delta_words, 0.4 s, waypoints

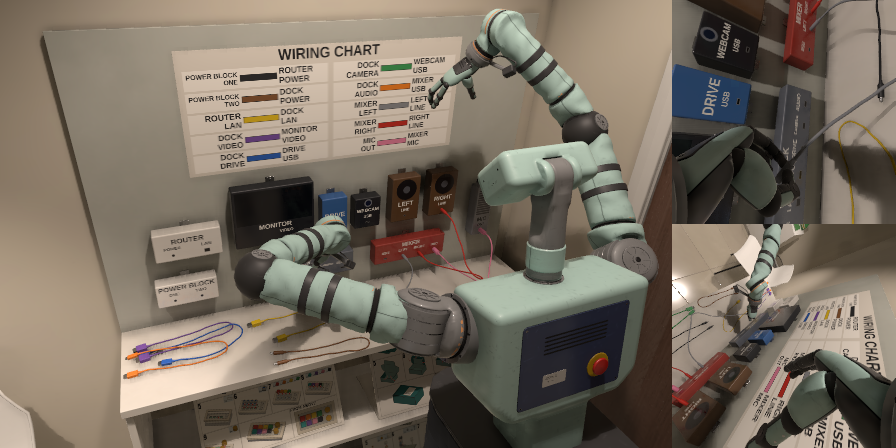R 291 316 1214, 12 85 52, -98 19 -7, 81, tips 13 -10 103, 18 89 104, 3 90 105. L -55 746 1117, -43 90 8, -16 1 -99, 0, tips 15 -31 90, 16 -47 91, 5 -38 53. Base. Camera 921, 0 48 88, 100 -1 0

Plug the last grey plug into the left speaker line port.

R right 0 tipaway 0t500500500i500500500 L right 36 up 89 away 7 tipaway 1 cw 12 tipleft 3t502486492i503514490m500500500
